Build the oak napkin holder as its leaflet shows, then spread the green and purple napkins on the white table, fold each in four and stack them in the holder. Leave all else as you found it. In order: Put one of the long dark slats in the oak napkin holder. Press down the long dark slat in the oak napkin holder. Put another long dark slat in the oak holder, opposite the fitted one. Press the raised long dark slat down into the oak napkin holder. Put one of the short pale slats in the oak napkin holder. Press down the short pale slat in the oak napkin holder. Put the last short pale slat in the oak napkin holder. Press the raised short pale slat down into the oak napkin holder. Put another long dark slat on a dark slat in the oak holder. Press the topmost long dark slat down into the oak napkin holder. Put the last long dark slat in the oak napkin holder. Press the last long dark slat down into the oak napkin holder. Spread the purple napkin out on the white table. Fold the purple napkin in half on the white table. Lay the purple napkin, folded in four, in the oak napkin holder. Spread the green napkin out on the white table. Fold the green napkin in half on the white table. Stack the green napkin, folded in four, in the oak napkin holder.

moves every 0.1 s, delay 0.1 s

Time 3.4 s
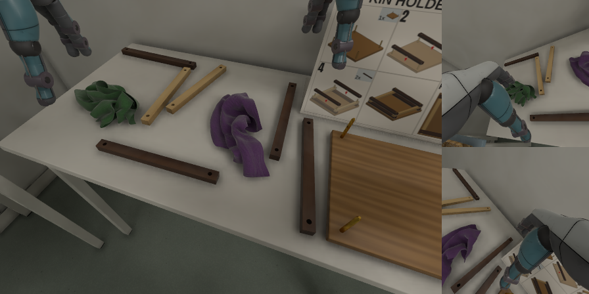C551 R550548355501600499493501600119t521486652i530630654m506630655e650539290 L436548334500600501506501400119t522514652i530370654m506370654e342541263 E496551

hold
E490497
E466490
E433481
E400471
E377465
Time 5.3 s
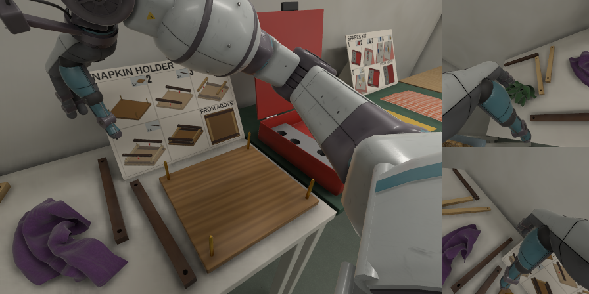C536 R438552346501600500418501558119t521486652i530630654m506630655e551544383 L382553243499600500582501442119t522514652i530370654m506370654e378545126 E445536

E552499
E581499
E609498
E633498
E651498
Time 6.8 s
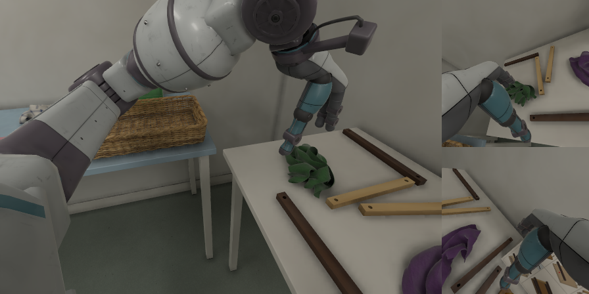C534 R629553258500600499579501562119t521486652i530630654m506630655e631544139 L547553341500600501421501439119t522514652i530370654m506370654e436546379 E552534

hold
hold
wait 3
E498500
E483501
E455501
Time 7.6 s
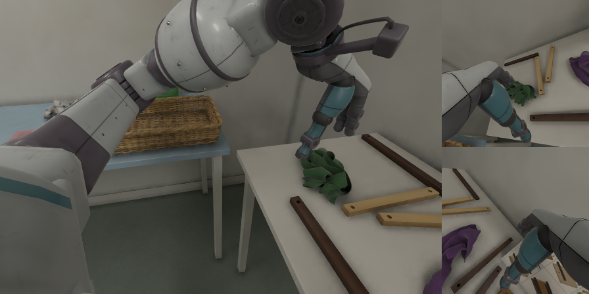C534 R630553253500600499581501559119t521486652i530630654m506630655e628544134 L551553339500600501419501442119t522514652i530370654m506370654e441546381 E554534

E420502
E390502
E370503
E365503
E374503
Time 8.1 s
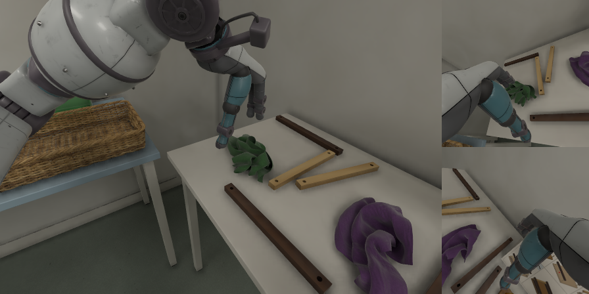C535 R610553304500600499550501587119t521486652i530630654m506630655e656544194 L502553350500600501450501414119t522514652i530370654m506370654e385546344 E530535

E398502
E433501
hold
hold
hold
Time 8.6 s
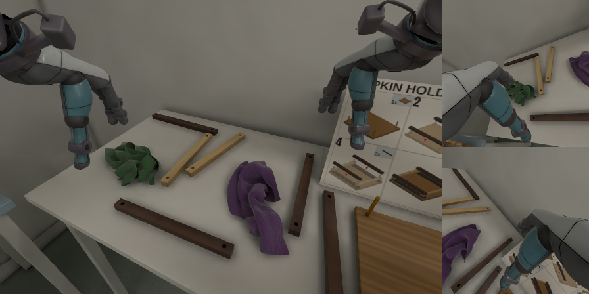C535 R560553348500600499502501600119t521486652i530630654m506630655e654544275 L444553336500600501498501400119t522514652i530370654m506370654e345546273 E501535

hold
hold
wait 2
B496502495
B487508484
B476516469
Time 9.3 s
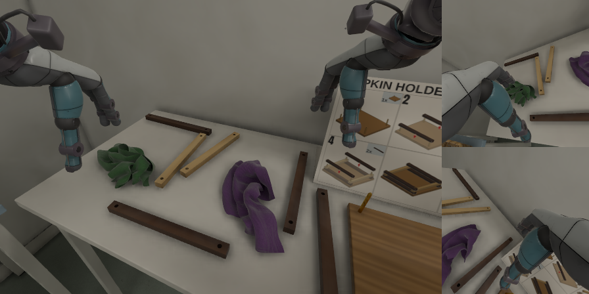C536 R558553349500600499500501600119t521486652i530630654m506630655e654544274 L442553335500600500500500400119t522514652i530370654m506370654e344546271 E500536

B466524456
B458530446
B452534439
B450536436
B451535437
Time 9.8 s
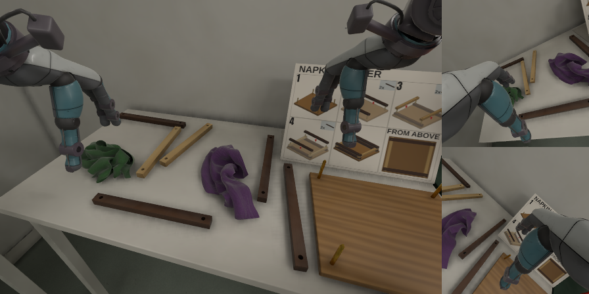C535 R558553349500600499500501600119t521486652i530630654m506630655e654544277 L442553335500600500500500400119t522514652i530370654m506370654e344546271 E500535

B455533441
B461528448
B469522458
B478515471
B490507486
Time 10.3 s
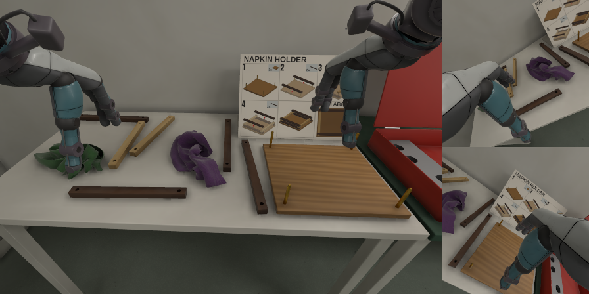C535 R558552349500600500500500600119t521486652i530630654m506630655e654544278 L443553335500600501500501400119t522514652i530370654m506370654e344546272 E500535

hold
hold
hold
hold
hold
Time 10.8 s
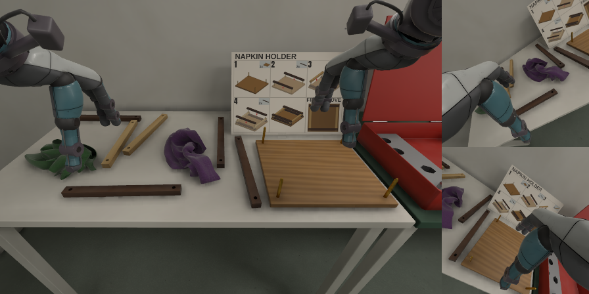C535 R558553349500600499500501600119t521486652i530630654m506630655e654544276 L443553335500600500500500400119t522514652i530370654m506370654e344546271 E500536

hold
hold
hold
hold
R498501500499500501500
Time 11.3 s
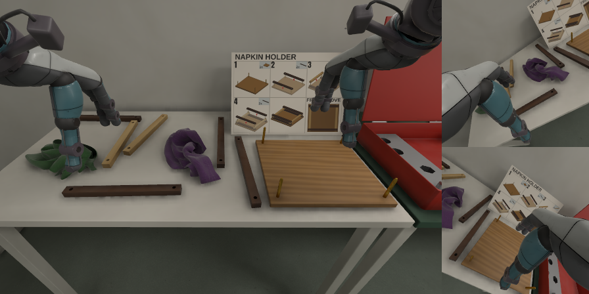C535 R558553349500600499500501600119t521486652i530630654m506630655e654544277 L443553335500600501500501400119t522514652i530370654m506370654e344546271 E500535

R495502501498500503500
R491504502497499504500e498500503
R488506502496499505500e497499504
R485507502495500507500e496500505
R482508502494500509500e498502504
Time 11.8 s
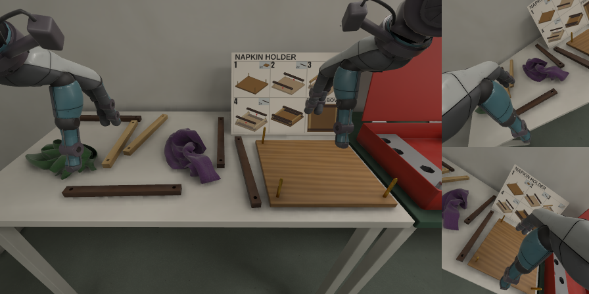C535 R555554349495600495499505600119t521486652i530630654m506630655e653544278 L443553335500600501500501400119t522514652i530370654m506370654e344546271 E500535

R479508503493500511500e498501504
R476508503491500513500e497500505
R473508503490501514500e495501507
R471508503489502515500e494502508
R468507504487503517500e493502509
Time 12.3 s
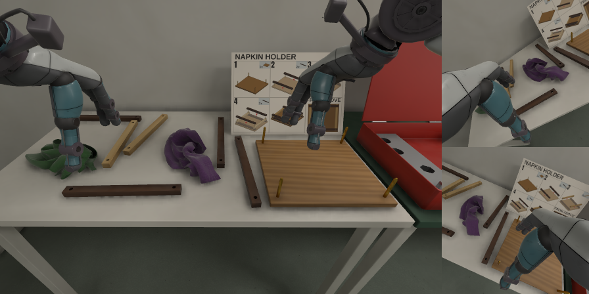C535 R541558350474595480497520598119t521486652i530630654m506630655e650544282 L443553335500600501500501400119t522514652i530370654m506370654e344546271 E500535

R467505505485504518500e492502510
R466503506484505519500e492502510
R464500508483507521500e492501510
R464498510481509522500e490502511
R465495513479510522500e489502512
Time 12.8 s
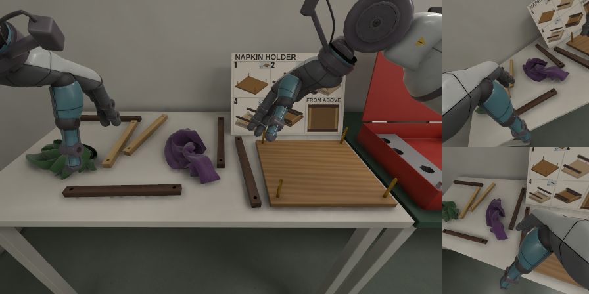C535 R522560352443572460494545589119t521486652i530630654m506630655e646545288 L443553335500600501500501400119t522514652i530370654m506370654e344546271 E500535

R466493517478511522500e489502512
R467491522477513522500e489502512
R469490525475514523500e488502512
R472488527475515523500e490503510
R476486527475515522500e491503509
